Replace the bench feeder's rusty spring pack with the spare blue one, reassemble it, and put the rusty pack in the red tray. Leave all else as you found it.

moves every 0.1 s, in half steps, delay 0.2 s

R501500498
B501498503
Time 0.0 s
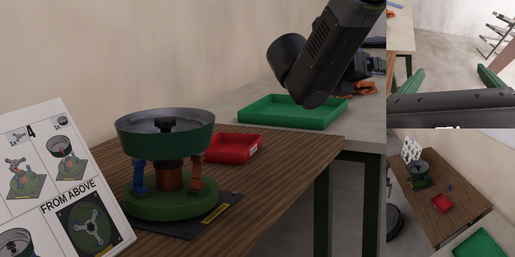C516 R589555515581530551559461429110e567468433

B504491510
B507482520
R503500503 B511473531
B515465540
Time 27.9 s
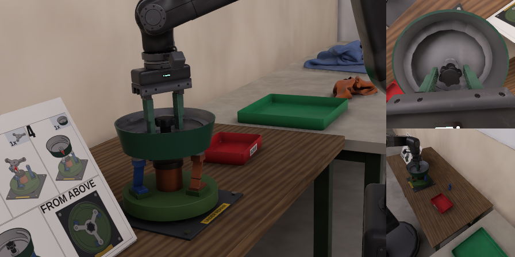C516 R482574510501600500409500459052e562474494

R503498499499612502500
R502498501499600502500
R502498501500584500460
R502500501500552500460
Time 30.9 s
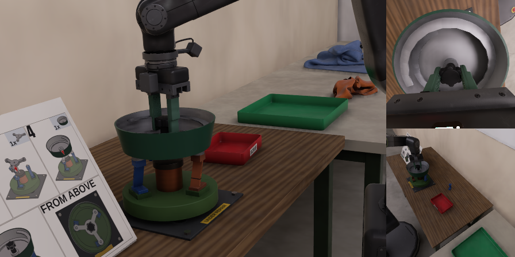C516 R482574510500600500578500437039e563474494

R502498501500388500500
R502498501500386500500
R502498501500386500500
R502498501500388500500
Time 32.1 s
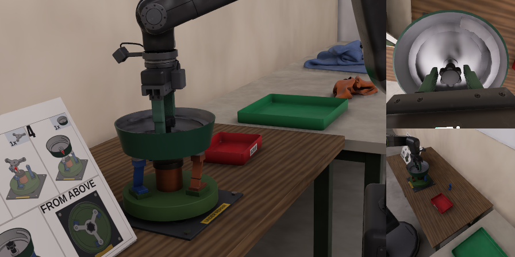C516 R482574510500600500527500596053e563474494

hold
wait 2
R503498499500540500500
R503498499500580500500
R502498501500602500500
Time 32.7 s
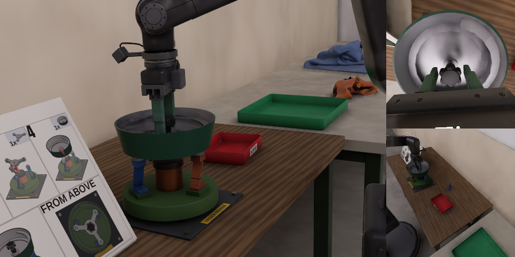C516 R482574510500600500530500595053e563474494

R504500501500610500500
R504500501500612500500
R502498501500612500500
R502498501500612500500
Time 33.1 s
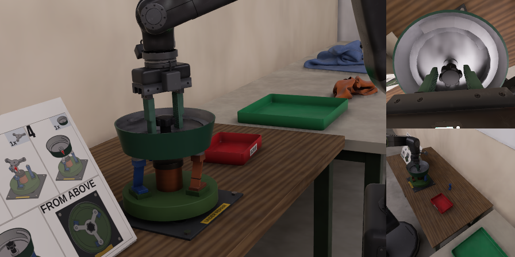C516 R482574510500600500588500548053e563474494

R503498499500612500500
R503498499500612500500
R502498501500614500500
R502498501500614500500
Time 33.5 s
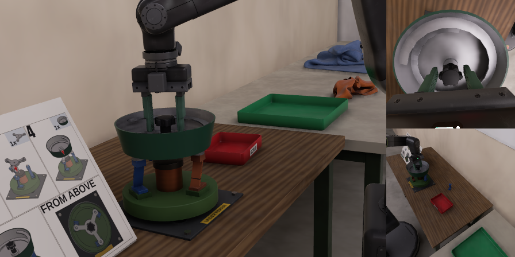C516 R482574510500600500595500468053e563474494

R502498501500612500500
R503498499500612500500
R502500501500612500500
R502500501500612500500
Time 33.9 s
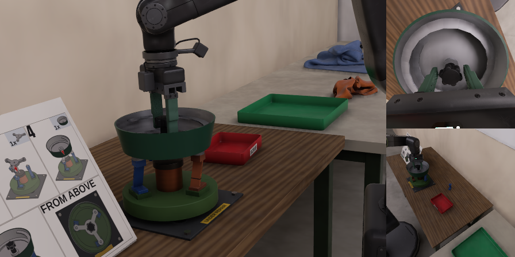C516 R482574510500600500540500408053e563474494

R502498501500612500500
R503498499500614500500
R503498499500614500500
R502498501500612500500
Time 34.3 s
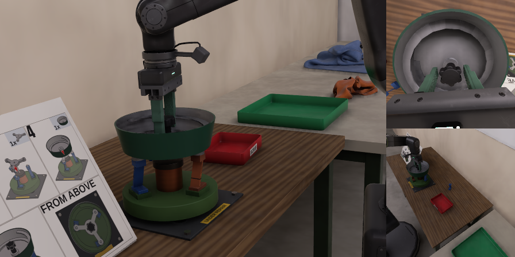C516 R482574510500600500459500409053e563474494

R502498501500612500500
R504500501500612500500
R504500501499612502500
R502498501499612502500
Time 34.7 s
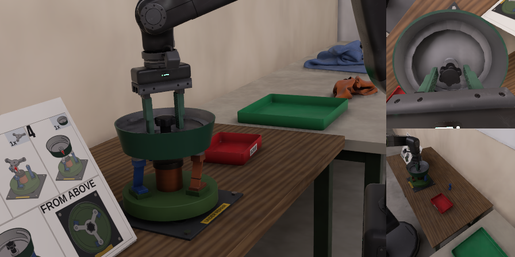C516 R482574510500600500405501470053e563474494

R503498499500612500500
R503498499500602500500
R502498501500584500460
R502498501500552500460
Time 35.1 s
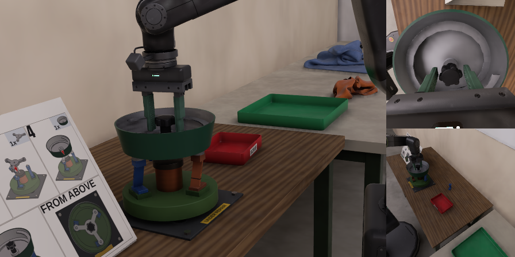C516 R482574510500600500413500549053e563474494

R502500501500522500460
R502500501500506500460
R502498501500502500490
R502498501500500500490
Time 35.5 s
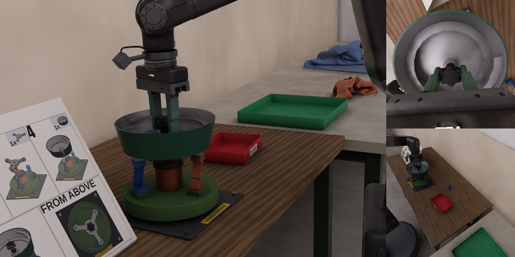C516 R482574510500600500433500574039e563474494

R502498501500500500490
hold
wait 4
R502498501500458500500
R502498501500416500500
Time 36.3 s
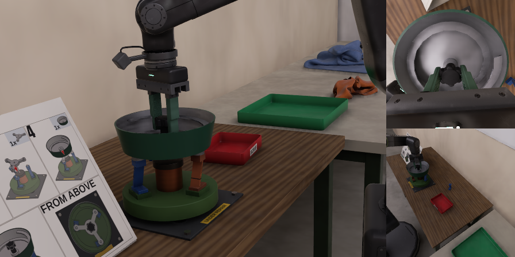C516 R482574510500600500434500575039e563474494

R502498501499396502500
R502498501499392502500
R502498501500388500500
R502498501500388500500
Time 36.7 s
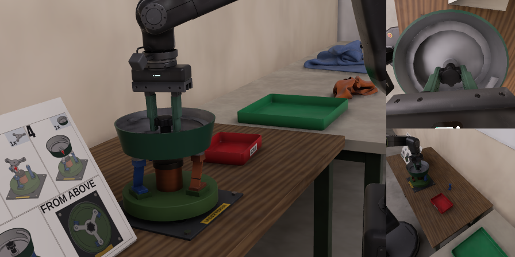C516 R482574510500600500403500525039e563474494

R502498501500388500500
R502498501500386500500
R502496501500386500500
R502496501500388500500
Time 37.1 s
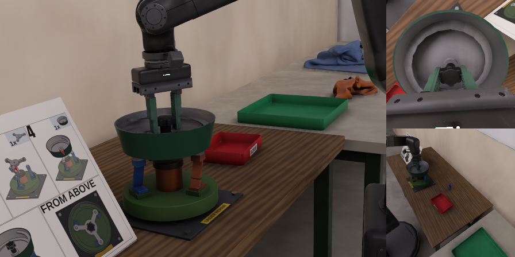C516 R482574510500600500416500445039e563474494

R502496501500388500500
R502496501500388500500
R502496501500386500500
R502496501500386500500
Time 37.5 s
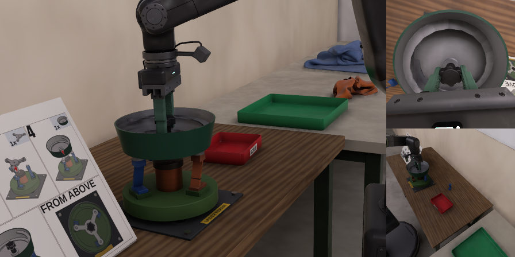C516 R482574510500600500485500401039e563474494

R502496501500388500500
R502496501500388500500
R502496501500386500500
R502496501500386500500
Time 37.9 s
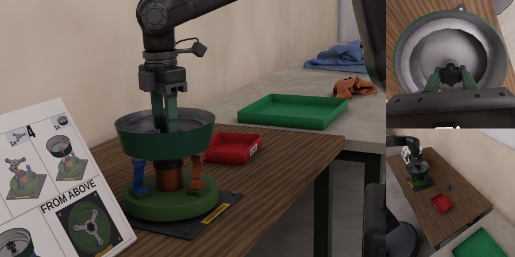C516 R482574510500600500563500422039e563474494

R502494501500388500500
R502494501500388500500
R502494501500388500500
R502494501500386500500
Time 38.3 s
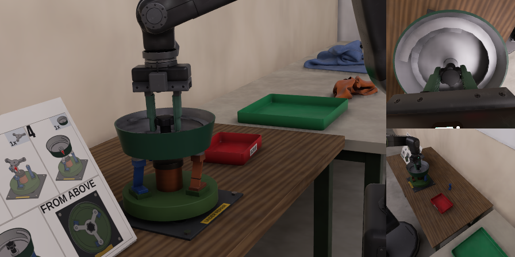C516 R482574510500600500600500494039e563474494

R502494501500386500500
R502494501500390500500
R503496499500398500500
R504500499500412500500
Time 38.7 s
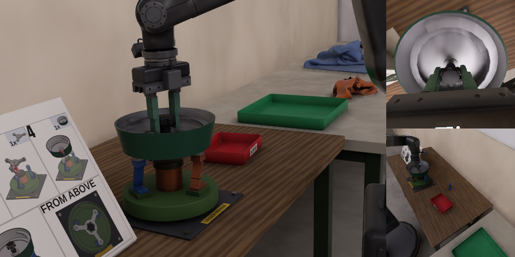C516 R482573510500600500571500570039e563474494

R504500501500448500500
R502498501500482500500
hold
hold
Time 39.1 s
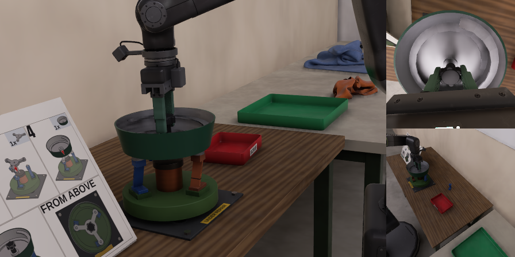C516 R482573510500600500527500596039e563474494

R504476501
R504450501
R504436501
R508436502
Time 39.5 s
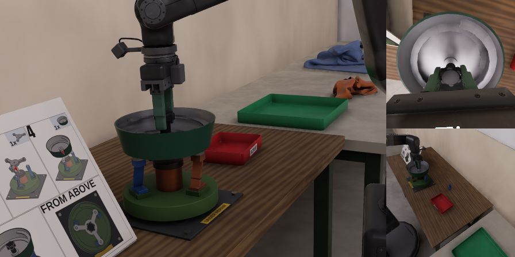C516 R482570510500600500527500596039e564473494

R526436517500504500500
R549442535500508500500
R570470550500512500500
R582500558500514500500
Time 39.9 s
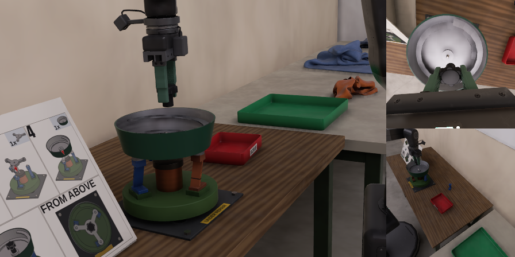C516 R485557512500600500529500596039e570471494

R585518562500516500500
R584526559500518500500
R582532558501520498500
R580538558501520498500
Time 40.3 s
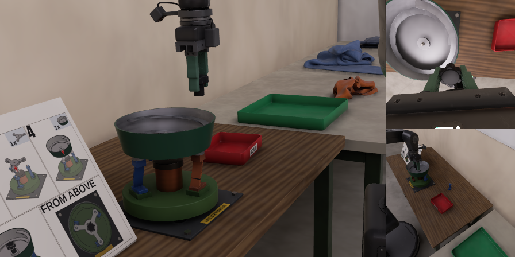C516 R502557525500600499539501592039e583467497

R573550553501520498500
R565564547502520501500
R553578536502520501500
R541588528500520500500
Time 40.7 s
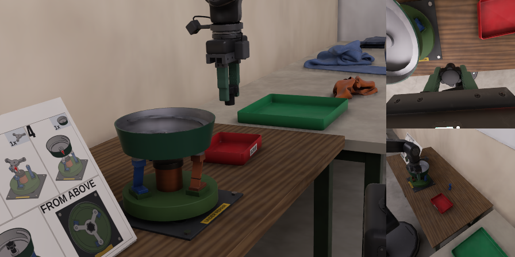C516 R518567537500600499553501585039e590465499

R529596520501518498500
R522600516501516498500
R514602509502514501500
R509598505502512501500
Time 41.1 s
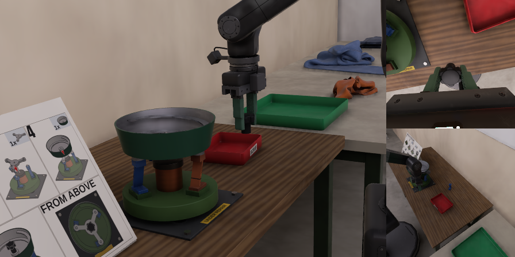C516 R526587543501600499564500577039e585467503

R506584502500508500500
R504564501499506502500
R503534499
hold
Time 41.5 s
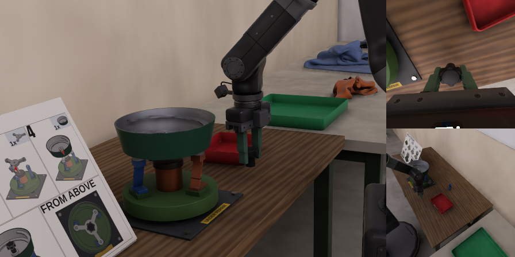C516 R528606544501600499570500571039e570472509

hold
hold
hold
hold
